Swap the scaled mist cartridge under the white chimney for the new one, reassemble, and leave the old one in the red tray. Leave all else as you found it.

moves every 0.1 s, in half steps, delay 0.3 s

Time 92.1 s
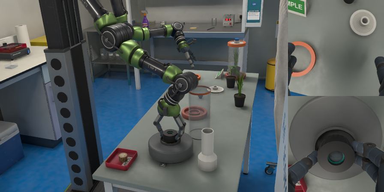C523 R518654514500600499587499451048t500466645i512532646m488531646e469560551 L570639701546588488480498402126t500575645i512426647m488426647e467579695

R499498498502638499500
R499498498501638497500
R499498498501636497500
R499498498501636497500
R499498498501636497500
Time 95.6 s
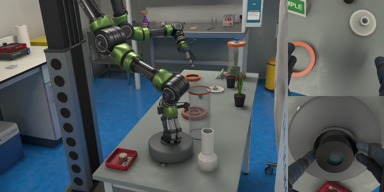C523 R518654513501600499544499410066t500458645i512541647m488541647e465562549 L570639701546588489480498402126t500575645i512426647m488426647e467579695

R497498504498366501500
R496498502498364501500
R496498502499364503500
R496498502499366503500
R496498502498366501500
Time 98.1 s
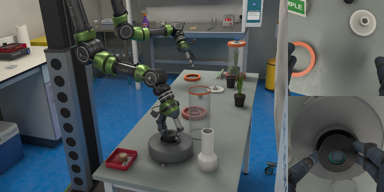C523 R518654514500600500437500578048t500468645i512533646m488534646e437579575 L570639701546588489480498402126t500575645i512426647m488426647e467579695

R497498504497630499500
R499498503498632501500
R499498503498634501500
R499498503500634500500
R501498502498634501500
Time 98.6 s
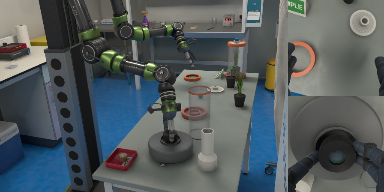C523 R518654513500600501503499600048t500467645i512533646m488533646e445577572 L570639701546588489480498402126t500575645i512426647m488426647e467579695

R501498502501634502500
R501498502501634502500
R501498502501634502500
R503498501500634500500
R502496499500634500500
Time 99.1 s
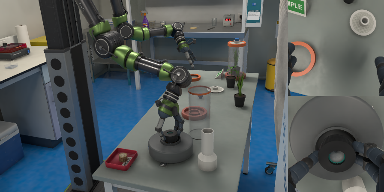C523 R517654514501600500587500550048t500467645i512533646m488533646e462569563 L570639701546588488480498402126t500575645i512426647m488426647e467579695

R502496499502634499500
R502496499502634499500
R502498499502634499500
R502498499502634499500
R501496497501634497500
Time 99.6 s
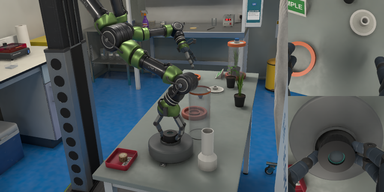C523 R517654514500600499588499452048t500467645i512532646m488532646e470560551 L570639701546588488480498402126t500575645i512426647m488426647e467579695

R501496497499634498500
R501498497499634498500
R501498497501634497500
R499496498501630497500
R499496498501618497500
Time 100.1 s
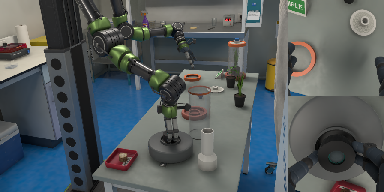C523 R518654514499600499505499400048t500467645i512532646m488532646e460566551 L570639701546588488480498402126t500575645i512426647m488426647e467579695

R499496498499604498500
R499496498499590498500
R499496498499576498500
R499496498499566498500
R499496498499554498500
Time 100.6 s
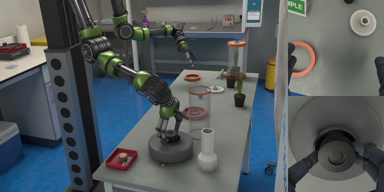C523 R518654514499600500423500436048t500467645i512532646m488532646e446574561 L570639701546588489480498402126t500575645i512426647m488426647e467579695

R497496499497544499500
R497496499497530499500
hold
hold
R497496499500504500500
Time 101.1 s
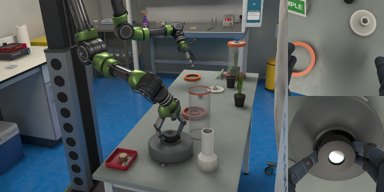C523 R518654514500600500402500480048t500467645i512532646m488533646e440577568 L570639701546588489480498402126t500575645i512426647m488426647e467579695

hold
hold
hold
R497496499500526500500
R497496499500550500500
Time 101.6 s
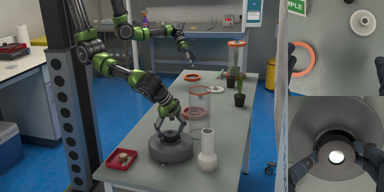C523 R518654514500600500401500486048t500467645i512532646m488533646e439577569 L570639701546588489480498402126t500575645i512426647m488426647e467579695

R497496499499558498500
R497496499499552498500
R497496499499540498500
R497496499500532500500
R497496499500522500500
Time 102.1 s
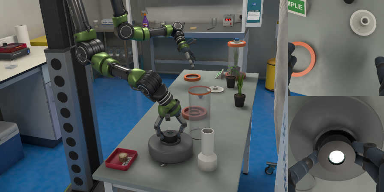C523 R518654514500600500401500511048t500467645i512532646m488532646e438578571 L570639701546588489480498402126t500575645i512426647m488426647e467579695

hold
hold
hold
R497496499500504500500t500526492i500481495m500480495
R497496499500500500500t500509498i500493499m500493499
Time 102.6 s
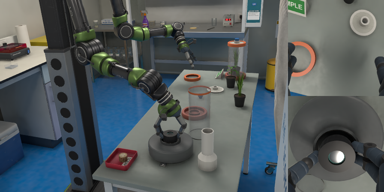C523 R518654514500600500403500526048t500467645i512532646m488533646e437578573 L570639701546588489480498402126t500575645i512426647m488426647e467579695

R497496499500498500500t500499500i500501500m500501500
R497494499499498498500t500498500i500502500m500502500
R497482499t500497500i500503500m500503500
R498466501t500497500i500504500m500503500
R500442500500498500500t500492500i500507500m500507500
R504428498497494499500t500494501
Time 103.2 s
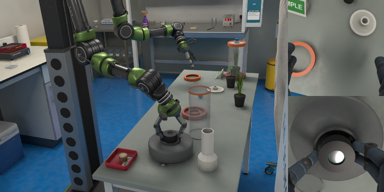C523 R518654514500600500403500523053t500464645i512535646m488535647e437578573 L570639701546588488480498402126t500575645i512426647m488426647e467579695

R514432488492482497500
R524448481486472496500m500502500
R532464474484464495500
R533472472484462495500
R533478472484462495500
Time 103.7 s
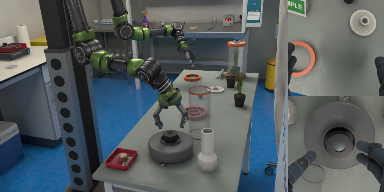C523 R520641512502600496401502516067t500457645i512541646m488542647e436579574 L570639701546588488480498402126t500575645i512426647m488426647e467579695

R533480472484462495500
R531482473483460493500
R533480472483460493500
R531484473483462493500
R533482472483462493500
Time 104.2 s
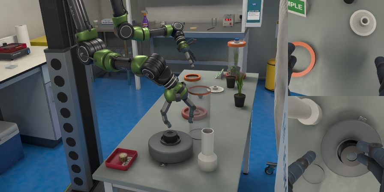C523 R528636506508599485401506487067t500457646i512542646m488542647e440577570 L570639701546588489480498402126t500575645i512426647m488426647e467579695

R533486473485462492500
R533484473483460493500
R531486473484462495500
R531484473484462495500
R533484472483462493500
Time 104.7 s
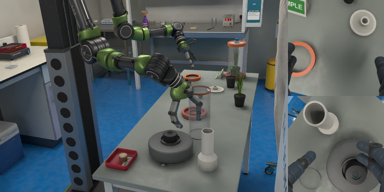C523 R535632499519595476410507457067t500457646i512542646m488542647e445575564 L570639701546588489480498402126t500575645i512426647m488426647e467579695

R531484473483462493500
R529486473486464494500
R526486477486468496500
R520490483489474497500
R514492488492482497500
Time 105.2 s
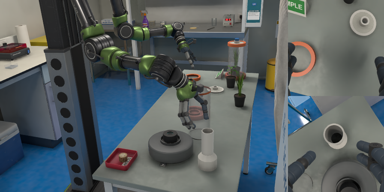C523 R543629493531591471427503432067t500457646i512542646m488542647e451572558 L570639701546588489480498402126t500575645i512426647m488426647e467579695

R506494495496490497500
R501496497
hold
hold
hold
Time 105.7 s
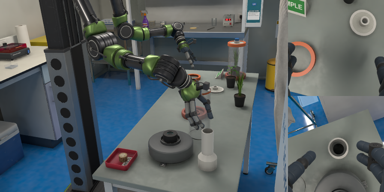C523 R547628489538588471439500421067t500457646i512542646m488542647e455568553 L570639701546588489480498402126t500575645i512426647m488426647e467579695

hold
R503508496
R507518492t500504500i500496500m500496500
R508536489t500505500i500495500m500495500
R508550489t500505500m500495500
R503556494t500505500i500495500m500495500
R501554497t500505500i500495500m500495500
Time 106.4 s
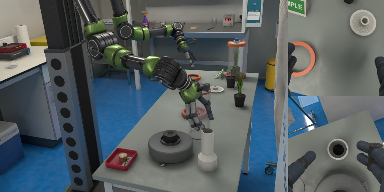C523 R548629489538588471439500421066t500458646i512541646m488542647e456568552 L570639701546588489480498402126t500575645i512426647m488426647e467579695

R498544501t500505500i500495500m500495500
R496532502t500505500i500495500m500495500
R496516502t500505500i500495500m500495500
Rt500505500i500495500m500495500
R498500501t500505500i500496500m500495500
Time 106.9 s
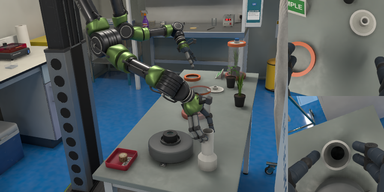C523 R549641487538588471439500421051t500465646i512534646m488534647e459564547 L570639701546588489480498402126t500575645i512426647m488426647e467579695

Rt500505500i500496500m500495500
Rt500506500i500496500m500495500
Rt500501500i500496500m500499500
Rt500504499i500498500m500497499
R498496501t500510497i500493499m500492498
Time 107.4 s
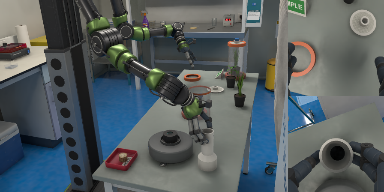C523 R549643487538588471439500421039t500472646i512528646m488528647e460563547 L570639701546588489480498402126t500575645i512426647m488426647e467579695

R498482501t500517494i500489497m500488496
R498462501t500517494i500488497m500487497
R498434501t500517494i500487496m500486496
R497410504t500516495
R494388505
R486380512
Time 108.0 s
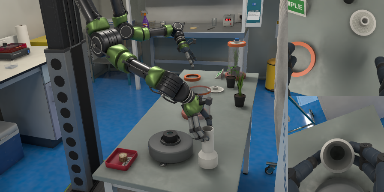C523 R549640487538588471439500421035t500475645i512527647m488527647e459564548 L570639701546588489480498402126t500575645i512426647m488426647e467579695

R466386529
R442406549
R418436568500498500500
R406462579
R401488586
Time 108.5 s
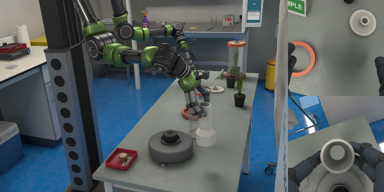C523 R546616490538588471439500421034t500475645i512527646m488527646e454569553 L570639701546588489480498402126t500575645i512426647m488426647e467579695

R401506586501498502500
R411524576
R426538561
R452544539
R474542520
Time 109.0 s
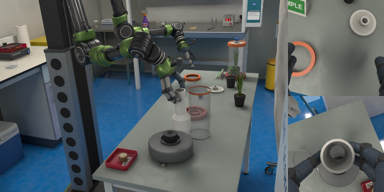C523 R525610508538588471440500420034t500475645i512527646m488527646e437578569 L570639701546588488480498402126t500575645i512426647m488426647e467579695

R490528507
hold
hold
hold
hold
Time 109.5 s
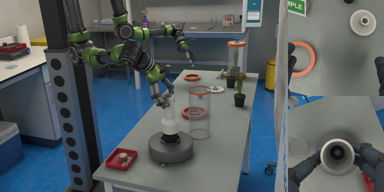C523 R517618514538588472440500420034t500475645i512527646m488527646e428580579 L570639701546588489480498402126t500575645i512426647m488426647e467579695

hold
hold
R497496499
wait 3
R499510503499500503500
R501524502498500505500
R501534502
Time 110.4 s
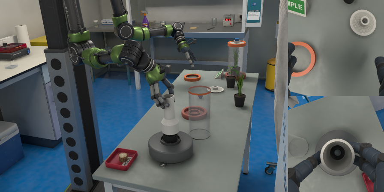C523 R517618514538588472440500420034t500475645i512527646m488527646e428580579 L570639701546588489480498402126t500575645i512426647m488426647e467579695

R500538500
R498538501501500502500
R496538502t500515496i500486496m500485496
R498532501
R498524501
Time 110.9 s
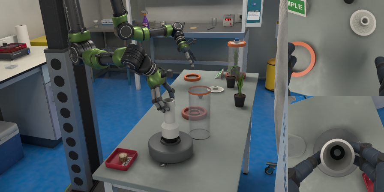C523 R518623514535589471440498420034t500475645i512527646m488527646e428580579 L570639701546588489480498402126t500575645i512426647m488426647e467579695

R498514501
hold
hold
hold
Rt500512497i500490498m500490498
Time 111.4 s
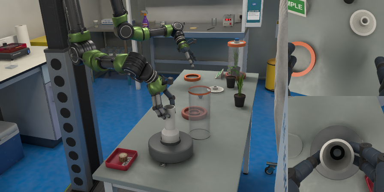C523 R518630514535589471440498420035t500475645i512526646m488527646e428580579 L570639701546588489480498402126t500575645i512426647m488426647e467579695

R498500501t500504499i500497499m500496499
Rt500499500i500501500m500501500
Rt500498500i500502500m500502500
R498498501t500497500i500503500m500503500
R498494501t500496500i500504500m500504500
R493484504t500487500i500512500m500512500
R487470509t500483500i500515500m500515500
R477448517i500512500m500512500
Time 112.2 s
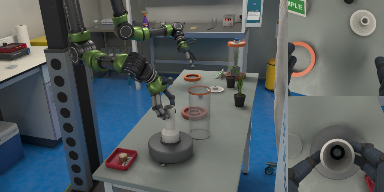C523 R518630514535589471440498420040t500472645i512529646m488530647e428580579 L570639701546588489480498402126t500575645i512426647m488426647e467579695

R471430522t500498500i500501500m500501500
R467416524t500494500i500505500m500505500
R467408524t500490500i500510500m500510500
R469408523
R474414520i500508500
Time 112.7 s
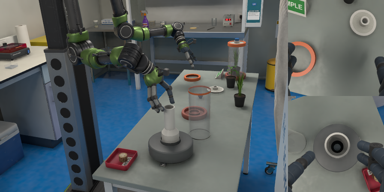C523 R514620517535589471440498420068t500457645i512542647m488542647e426580581 L570639701546588489480498402126t500575645i512426647m488426647e467579695

R481432515
R487452509
R492472506
hold
hold
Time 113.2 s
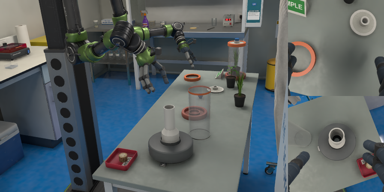C523 R509602522535589471440498420089t500446645i512552647m488552647e424580584 L570639701546588488480498402126t500575645i512426647m488426647e467579695

hold
hold
hold
hold
hold
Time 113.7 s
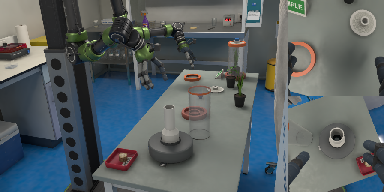C523 R508600522535589471440498420089t500446645i512553647m488552647e424580584 L570639701546588489480498402126t500575645i512426647m488426647e467579695

hold
hold
hold
hold
hold
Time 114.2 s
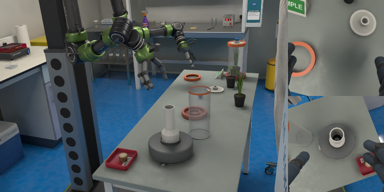C523 R508600522535589471440498420089t500446645i512553647m488552647e424580584 L570639701546588489480498402126t500575645i512426647m488426647e467579695

done
